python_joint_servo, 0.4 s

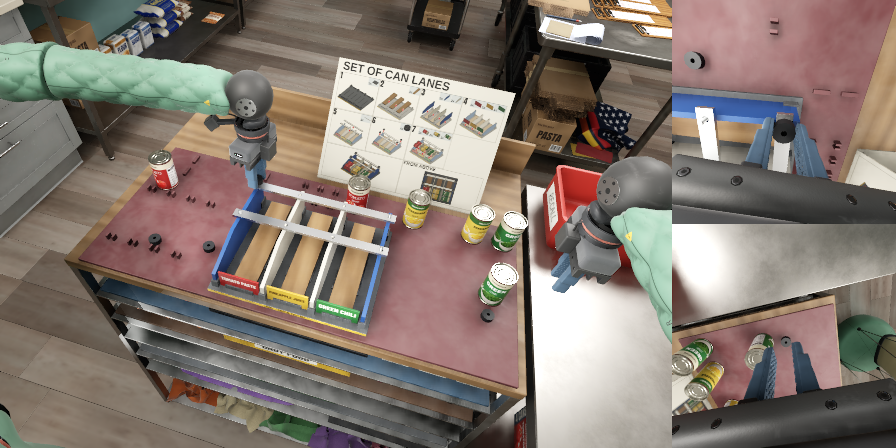R joints 121 64 -106 99 -75 100 -68, 738 -461 195, 0 0 -100, -97 -23 0, 20. L joints 115 44 -105 108 -73 87 -23, 729 164 115, 0 0 -100, 100 9 0, 25. Torso joints 528. Camera 190 -282 756, 60 27 -75, 48 -87 7
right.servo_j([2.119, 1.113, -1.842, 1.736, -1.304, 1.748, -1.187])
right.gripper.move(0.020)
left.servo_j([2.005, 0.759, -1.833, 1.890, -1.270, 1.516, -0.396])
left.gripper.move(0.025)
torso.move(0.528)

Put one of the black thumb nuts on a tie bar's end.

left.servo_j([2.004, 0.760, -1.833, 1.891, -1.271, 1.517, -0.396])
left.gripper.move(0.040)
